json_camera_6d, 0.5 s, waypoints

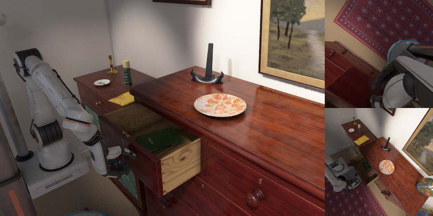R -129 214 1046, 70 16 69, -35 93 14, 30, tips 22 41 177, 30 92 178, 6 92 178, -18 93 173, -39 96 155. Camera 1753, -6 -89 -46
{"arm": {"position": [-0.129, 0.214, 1.046], "rotation": [0.618, 0.340, -0.708, -0.350, 0.926, 0.139], "gripper": 0.030, "thumb": [0.022, 0.041, 0.177], "index": [0.030, 0.092, 0.178], "middle": [0.006, 0.092, 0.178], "ring": [-0.018, 0.093, 0.173], "little": [-0.039, 0.096, 0.155]}}

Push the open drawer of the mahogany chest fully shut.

{"arm": {"position": [-0.083, 0.195, 1.076], "rotation": [0.618, 0.340, -0.709, -0.349, 0.927, 0.140], "gripper": 0.032, "thumb": [0.021, 0.037, 0.177], "index": [0.030, 0.092, 0.178], "middle": [0.006, 0.092, 0.178], "ring": [-0.018, 0.093, 0.173], "little": [-0.039, 0.096, 0.155]}}
